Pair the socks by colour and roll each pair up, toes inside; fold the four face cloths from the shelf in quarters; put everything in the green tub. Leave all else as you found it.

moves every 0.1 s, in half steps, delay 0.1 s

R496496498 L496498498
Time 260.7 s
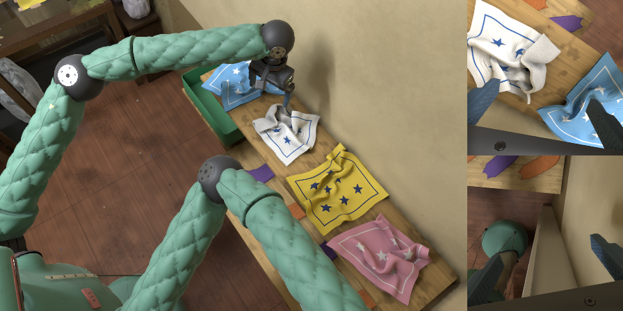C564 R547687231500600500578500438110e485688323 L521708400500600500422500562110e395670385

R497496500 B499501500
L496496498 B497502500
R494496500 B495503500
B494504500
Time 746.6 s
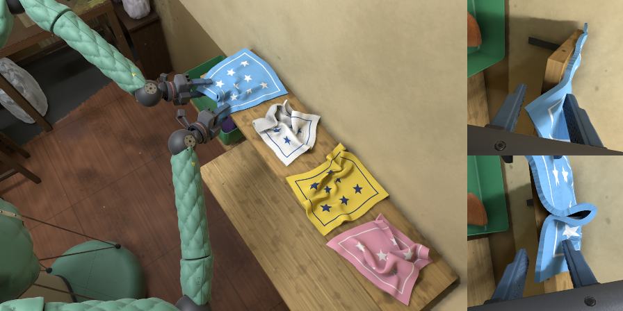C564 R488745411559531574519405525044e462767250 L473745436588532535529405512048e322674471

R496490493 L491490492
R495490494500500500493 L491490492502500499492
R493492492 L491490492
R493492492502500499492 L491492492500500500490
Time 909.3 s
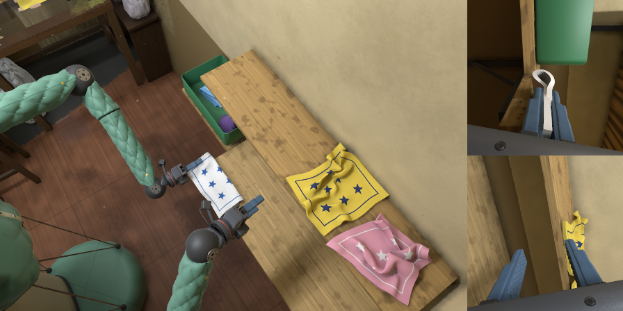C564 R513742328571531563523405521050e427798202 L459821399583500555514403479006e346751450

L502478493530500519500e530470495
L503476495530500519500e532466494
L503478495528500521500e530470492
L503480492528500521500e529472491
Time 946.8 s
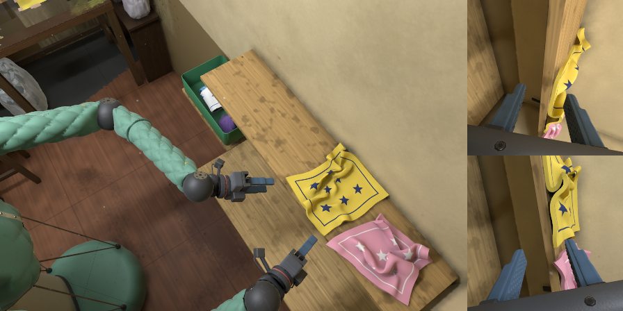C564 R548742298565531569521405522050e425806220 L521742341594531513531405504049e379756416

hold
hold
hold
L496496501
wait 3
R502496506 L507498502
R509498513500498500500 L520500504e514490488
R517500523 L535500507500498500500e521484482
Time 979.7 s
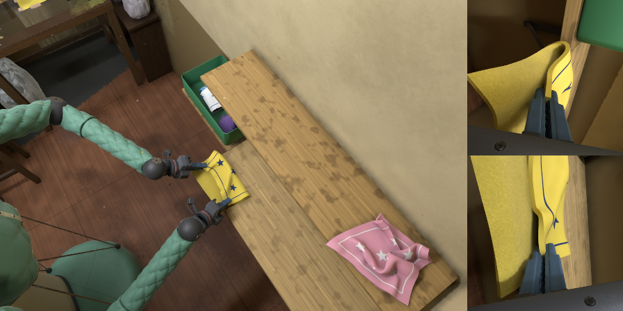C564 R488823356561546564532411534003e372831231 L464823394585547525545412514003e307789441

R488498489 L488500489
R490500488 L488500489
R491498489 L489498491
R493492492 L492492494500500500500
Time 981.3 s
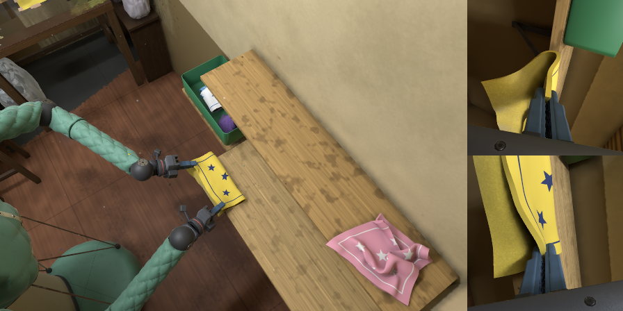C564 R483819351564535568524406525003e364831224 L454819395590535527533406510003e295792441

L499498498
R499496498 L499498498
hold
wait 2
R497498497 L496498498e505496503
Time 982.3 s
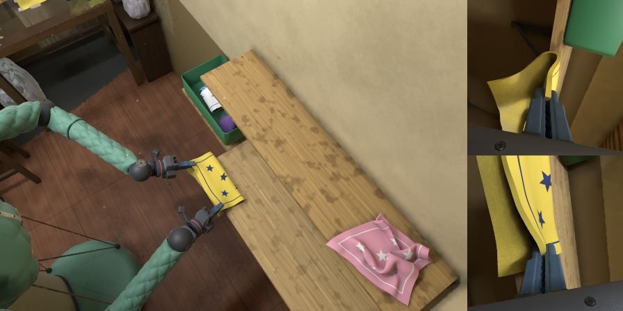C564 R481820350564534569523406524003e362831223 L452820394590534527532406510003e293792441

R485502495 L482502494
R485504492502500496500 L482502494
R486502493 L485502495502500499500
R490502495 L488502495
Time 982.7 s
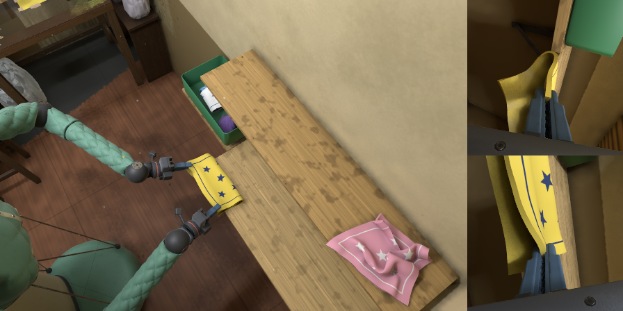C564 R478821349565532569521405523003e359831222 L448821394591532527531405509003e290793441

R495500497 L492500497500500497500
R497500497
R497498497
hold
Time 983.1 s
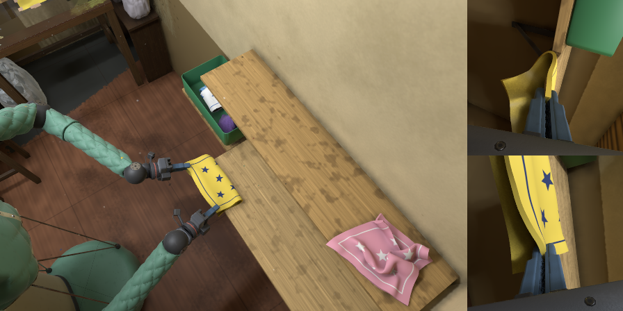C564 R477821349565531569521405523003e357831221 L447821393591531527529405509003e288794440

hold
hold
Le515484514
Le528466529
Le534456537
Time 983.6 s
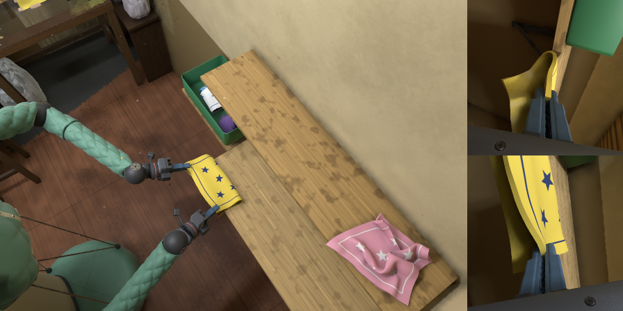C564 R477821349565531569521405523003e357831221 L447821393591531527529405509003e290791443

Le537454537
Le537454534
Le537452531
Le539452530
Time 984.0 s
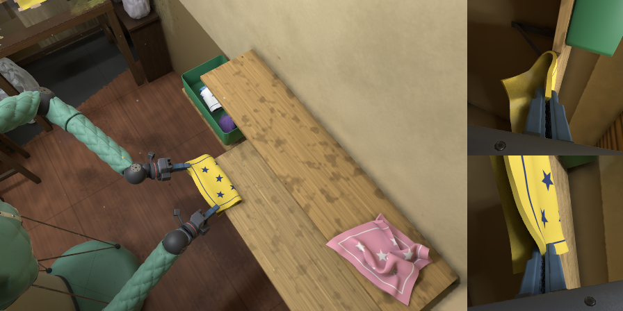C564 R477821349565531569521405523003e357831221 L447821393591531527529405509003e295783449

R499498498 Le540452528
Le541452526
Le542450524
Le544450523
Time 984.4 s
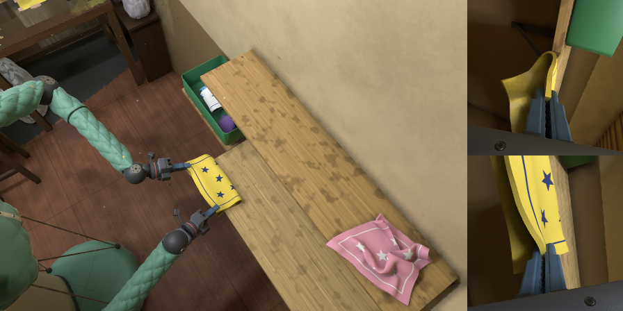C564 R477821349565531569521405523003e357831221 L447821393591531527529405509003e302773455

Le545452519
Le546450516
Le546450513
Le546450513
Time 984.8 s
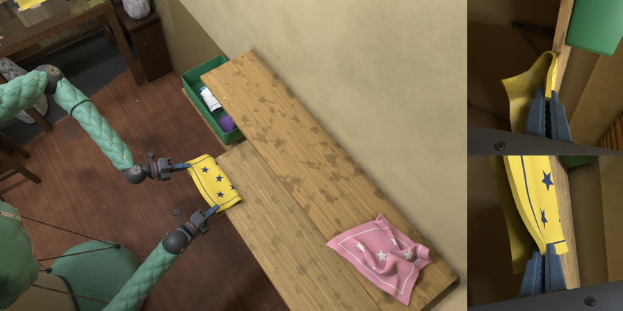C564 R477821349565531569521405523003e357831221 L447821393591530527529405509003e311763460

Le546450510
Le549448508
Le549448505
Le551450504
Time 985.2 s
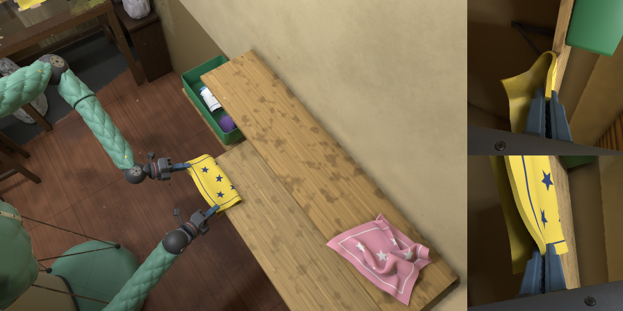C564 R477821349565531569521405523003e357831221 L447822393591531527529405509003e322749463

Le544456502
hold
hold
hold
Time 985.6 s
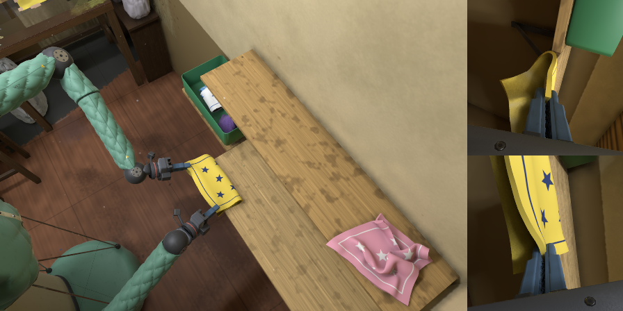C564 R477821349565531569521405523003e357831221 L447821393591531527529405509003e327743463

hold
L499496498500500500510
L502492499
L502490499
L502488499502500499511
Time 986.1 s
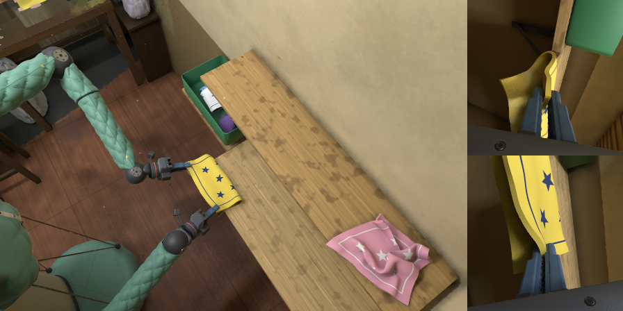C564 R477821349565531569521405523003e357831221 L447821393591531527530405509013e327743463

L502490499
L502490499
L500494500
L498498501
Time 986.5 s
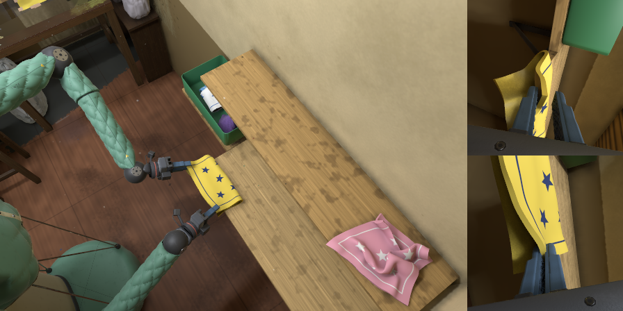C564 R477821349565531569521405523003e357831221 L448819393591530527529405509020e327742464

L495500504
L492498507
L488498510
L485498516e491488508
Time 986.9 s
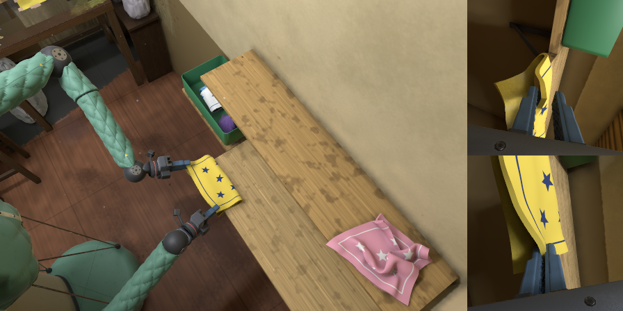C564 R477821349565531569521405523003e357831221 L447820395591530527529405509020e326742464

L483498520e488490508
L483498520
L482500519
L484498519
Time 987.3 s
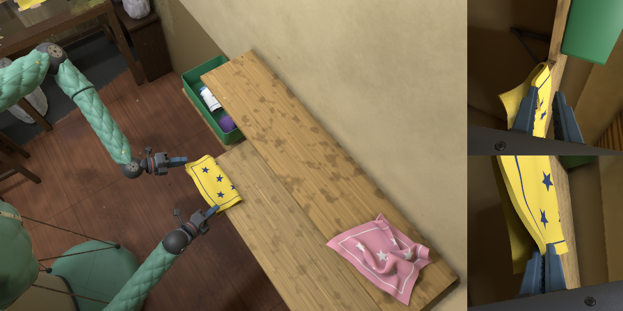C564 R477821349565531569521405523003e357831221 L443820399591530527529405509020e322741466

L486498517
L488500513500500500509
L494500511502498499500
L499502511502494496512
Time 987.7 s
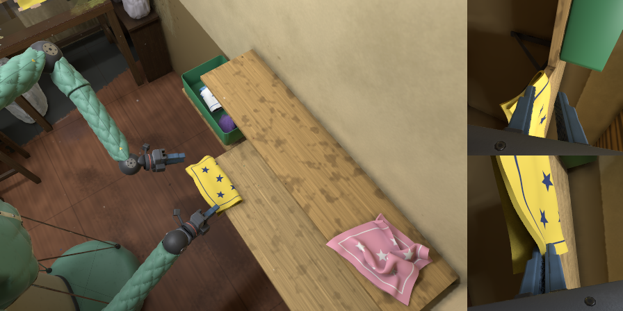C564 R477821349565531569521405523003e357831221 L441820403591530527529405509029e318740468

L503506513502492493500
L505508515503490492509e512518490
L509508516505488488500
L512508516505486488508
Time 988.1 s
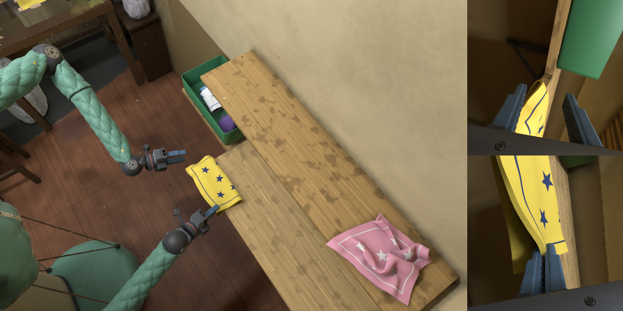C564 R477821349565531569521405523003e357831221 L442822406591525533523403509047e318743467

L510508515505486488500
L510506512505488488507
L512506511506488489500
L512506508505490490507
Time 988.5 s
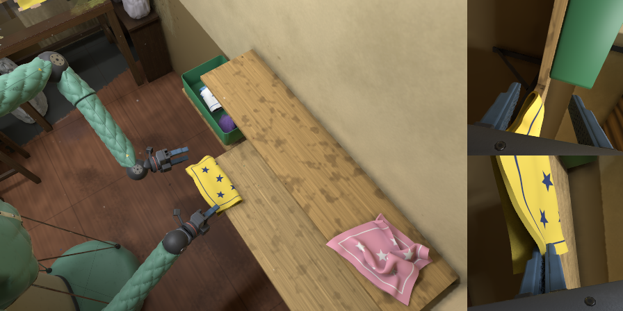C564 R477821349565531569521405523003e357831221 L444825410589515544513401507062e321751463

L512504508505490490500
L512504508505490490507
L514504507505490490500e526520481
L514504507505490490507
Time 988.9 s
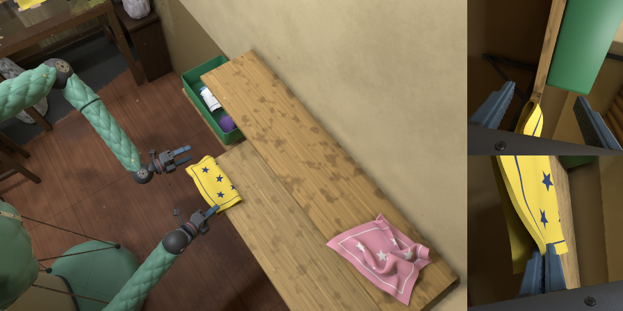C564 R477821349565531569521405523003e357831221 L448826412586507550506400504076e324755459

L512504505506492492500
L510502502505494493507
L507500499503494495500
L506498498
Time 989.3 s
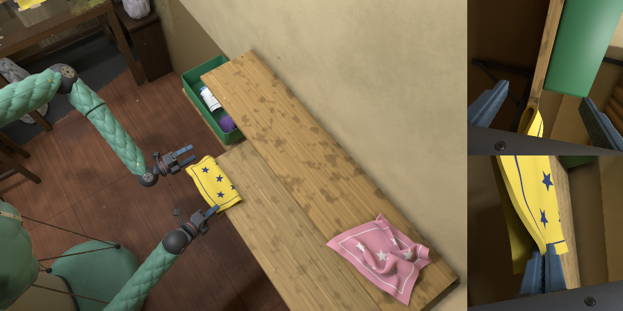C564 R477821349565531569521405523003e357831221 L450827413584501555500400501090e327759456

L508498493502498499500
L506496489
L508498482
L511496480
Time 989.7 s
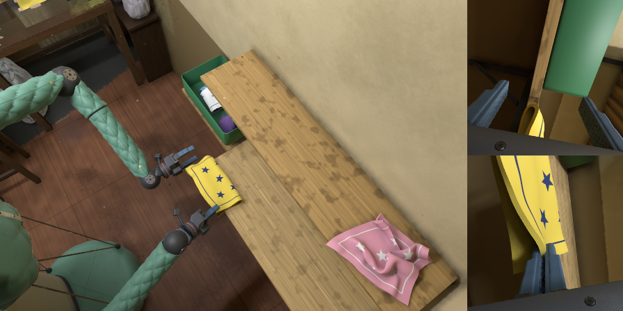C564 R477821349565531569521405523003e357831221 L451827412583500555500400500090e329760455

L513496478e522506486
L513498475e525504486
L515498474
L515496474
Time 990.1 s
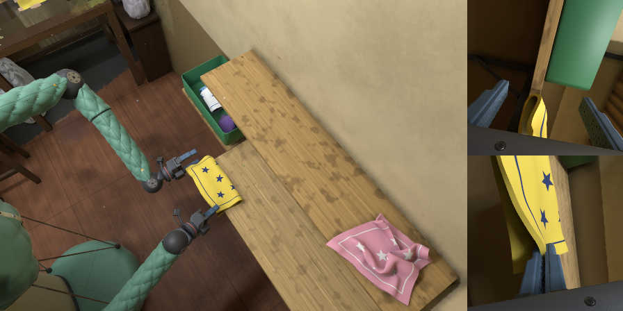C564 R477821349565531569521405523003e357832221 L455828406583500555500400500090e334761452

L513496478
L510498481
L508498485
L505496490
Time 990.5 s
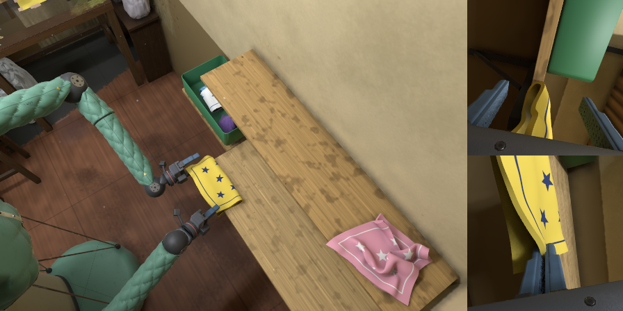C564 R477821349565531569521405523003e357832221 L457827403583500555500400500090e336763450

hold
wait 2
L499498498500500500495
L500496494500500500490
L502496493
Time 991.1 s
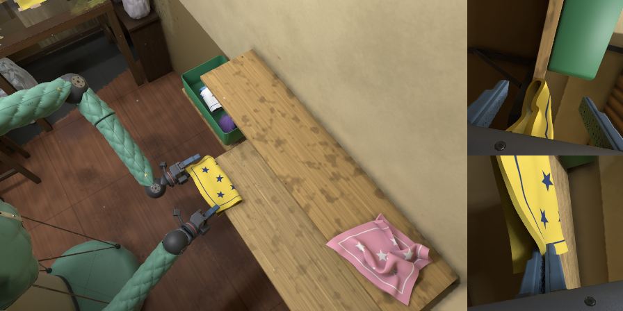C564 R477821349565531569521405523003e357832221 L458827402583500555500400500081e337763449

L502494493500500500495
L502494493
L502492493500500500490
L500494497
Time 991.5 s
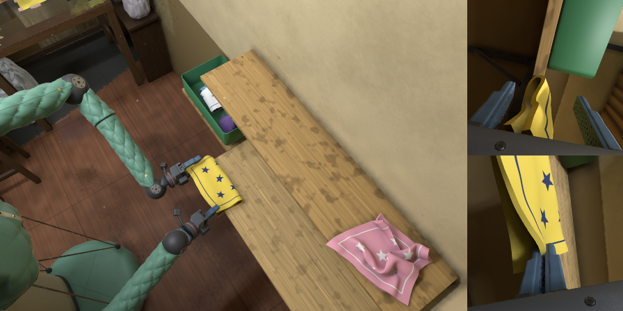C564 R477821349565531569521405523003e357832221 L458827401583500555500400500075e337763449

L499494498500500500490e507494499
L497494500
L498492501500500500490
L497492503
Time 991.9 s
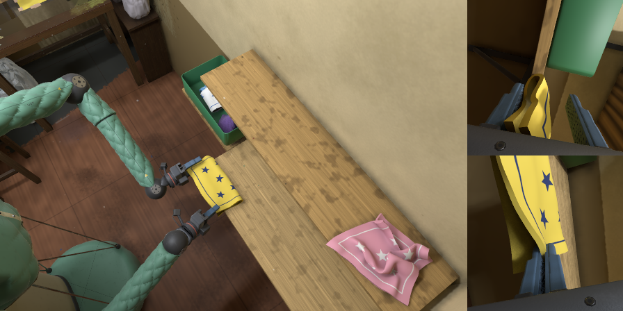C564 R477821349565531569521405523003e357831221 L459826400583500555500400500055e338762449

L497490503502500499490
hold
L498494501500500500490
L498492501
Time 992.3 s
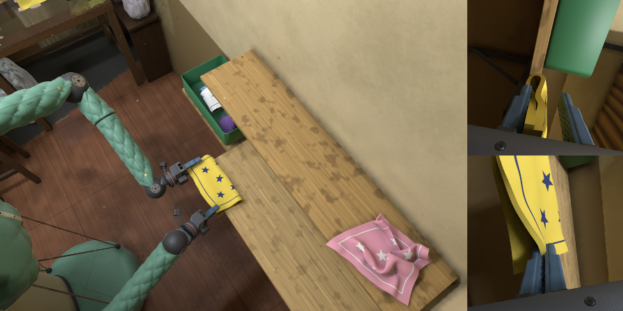C564 R477821349565531569521405523003e357831221 L458825401583500555500400500035e337762449

L497492503
hold
hold
L499498498500500500489
